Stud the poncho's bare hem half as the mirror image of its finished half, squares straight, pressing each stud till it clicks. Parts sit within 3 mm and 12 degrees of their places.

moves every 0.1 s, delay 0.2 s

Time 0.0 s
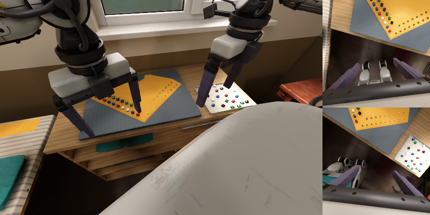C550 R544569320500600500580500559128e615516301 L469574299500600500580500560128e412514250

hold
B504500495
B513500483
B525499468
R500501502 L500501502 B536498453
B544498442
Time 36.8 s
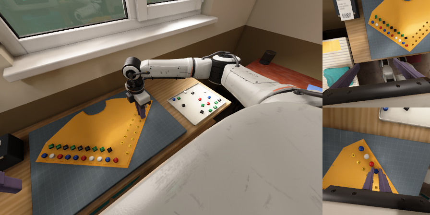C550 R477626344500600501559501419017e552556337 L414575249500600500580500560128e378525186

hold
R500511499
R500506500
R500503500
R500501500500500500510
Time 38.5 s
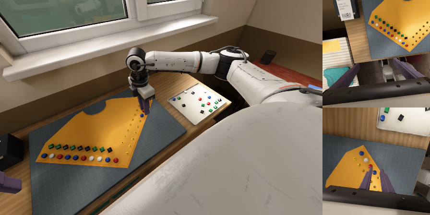C550 R484618346500600500559500419028e558552337 L414575249500600500580500560128e379525186

R547499518
R548500519e539489489
R548500519
R548500519
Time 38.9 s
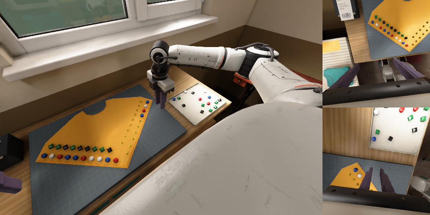C550 R506617354500600500559500419028e581548333 L414575249500600500580500560128e378525185

R548500518
R548500518
R548500519
R548501519
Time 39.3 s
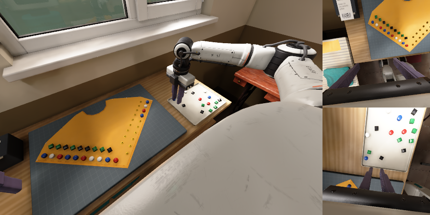C550 R525617361500600500559500419028e592545327 L414575249500600500580500560128e378525185

R548502518
R547502518
R547502519
R547504518
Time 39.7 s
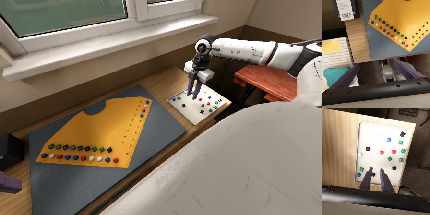C550 R546617369500600500559500419028e603542320 L414575249500600500580500560128e378525185

R543507517
R537509514
R527509510
R517508507
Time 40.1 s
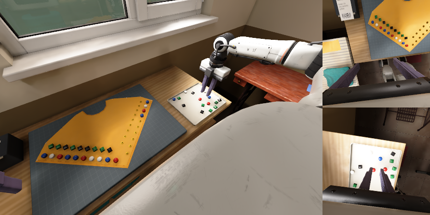C550 R568619377500600500559500419028e608539314 L414575249500600500580500560128e378525186

R508505503
R502502501
hold
hold
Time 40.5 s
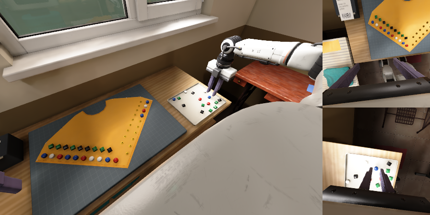C550 R575622379500600500559500419028e609539314 L414575249500600500580500560128e378525185

R499510500
R499518500
R499518499
R499513500
R500507500
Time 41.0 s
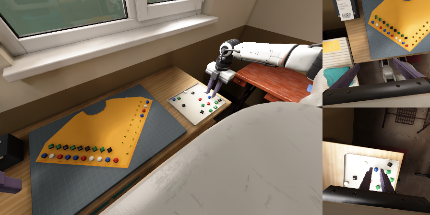C550 R575626379500600500559500419028e608540315 L414575249500600500580500560128e378525186

R500504500
hold
hold
R500500500500500500472
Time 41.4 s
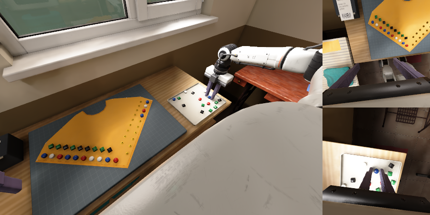C550 R574630379500600500559500419028e607541315 L414575249500600500580500560128e378525186

hold
hold
hold
hold
hold
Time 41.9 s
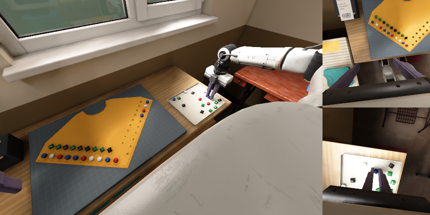C550 R574630379500600500559500419016e607541315 L414575249500600500580500560128e378525186

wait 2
R500492500
R499483499
R494477497
R486476493
R474478488
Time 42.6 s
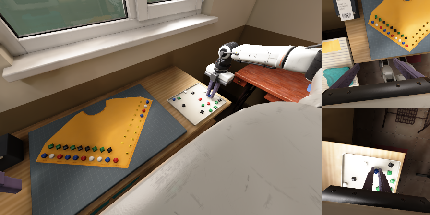C550 R574626379500600500559500419016e608540315 L414575249500600500580500560128e378525186

R464481484
R457487481
R453494479
R452498478e487504513
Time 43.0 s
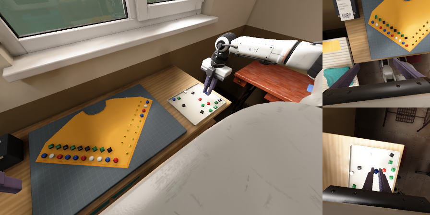C550 R564617375500600501559500419016e608539315 L414575249500600500580500560128e378525186

R451499478e483503515
R451499478
R452501478
R452501478
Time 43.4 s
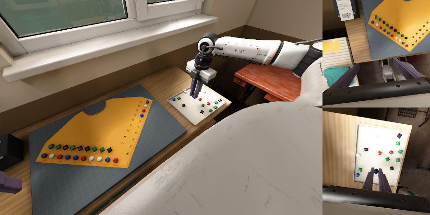C550 R543615365501600501559500419016e602541320 L414575249500600500580500560128e378525186

R452500478
R452499478
R452500478
R452500478
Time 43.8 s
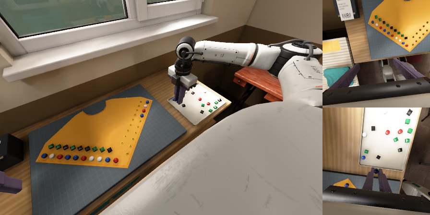C550 R521615356501600500559500419016e591545328 L414575249500600500580500560128e378525186

R452500478
R452501478
R453501479500500501500
R457501480
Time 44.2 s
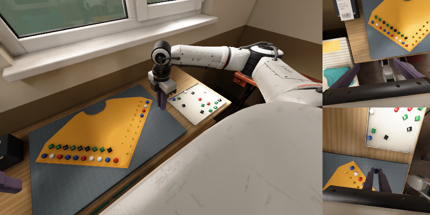C550 R500615346501600500559500419016e574549335 L414575249500600500580500560128e378525186

R463502483
R473503488
R483503492
R492502496
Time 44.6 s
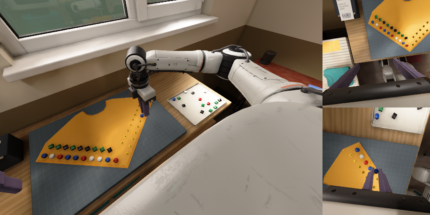C550 R481616338500600500559500419016e556552337 L414575249500600500580500560128e378525186

hold
hold
hold
R498512499
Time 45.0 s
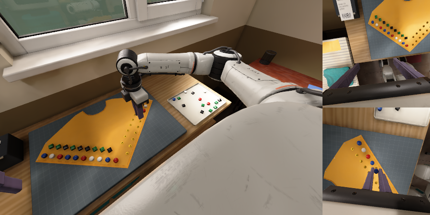C550 R476617336500600500559500419016e551553337 L414575249500600500580500560128e378525186

R496523497
R497521498
R499513499
R500510499
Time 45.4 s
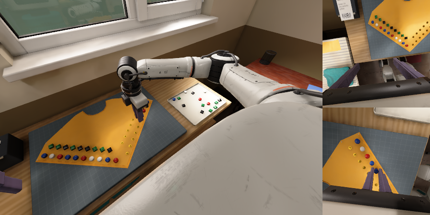C550 R475624335500600500559500419016e550556336 L414575249500600500580500560128e378525185

R500511500
R500512500
R500516499
R500517499
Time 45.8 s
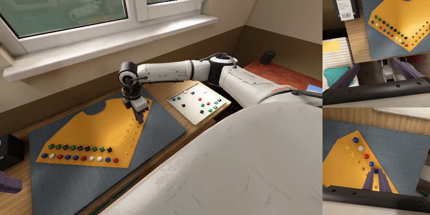C550 R475626335500600501559501419016e550557337 L414575249500600500580500560128e378525186

R500516499
hold
hold
R500511500
R500506500
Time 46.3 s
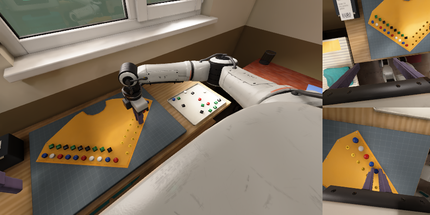C550 R475626336500600501559501419016e550558337 L414575249500600500580500560128e378525186

R499503500e499497501
R499501500500500500510
R499500500500500500508
hold
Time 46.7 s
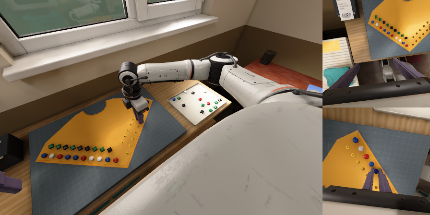C550 R476626335500600500559500419016e550556336 L414574249500600500580500560128e378525186

hold
R500499500
R500492500
R501484501500500500504
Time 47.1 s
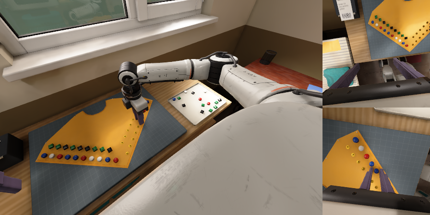C550 R475626335500600500559500419024e550556336 L414574249500600500580500560128e378525186

R507483504
R514487507
R525489513
R534491517
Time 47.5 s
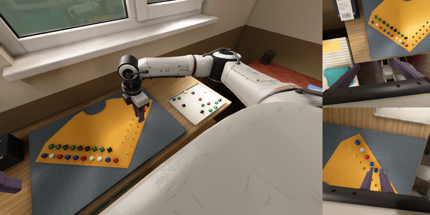C550 R477620336500600500559500419024e551554337 L414574249500600500580500560128e378525186

R541494520
R545497521
R547499522
R547500523
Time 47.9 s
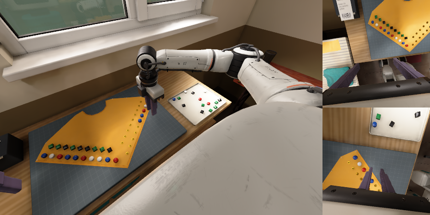C550 R493617344500600501559501419028e565551336 L414574249500600500580500560128e378525186

R546501523
R546501523
R546500523
R546500523
